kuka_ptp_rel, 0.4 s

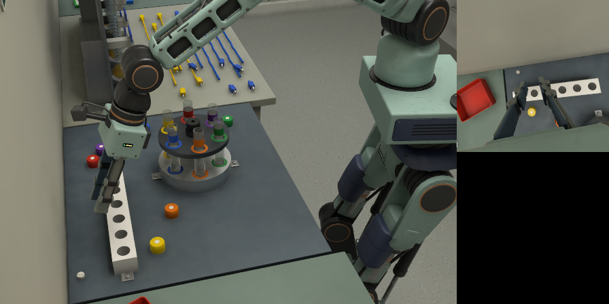R joints -34 54 -15 71 17 35 -4, 690 300 141, 36 13 -92, 33 -94 0, 29. Torso joints 421. Camera 462 1125 853, -2 -80 -59, -100 3 -1

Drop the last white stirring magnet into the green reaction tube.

PTP_REL {A1 -1.22, A2 13.07, A3 0.42, A4 -15.09, A5 -0.44, A6 -2.70, A7 2.64}
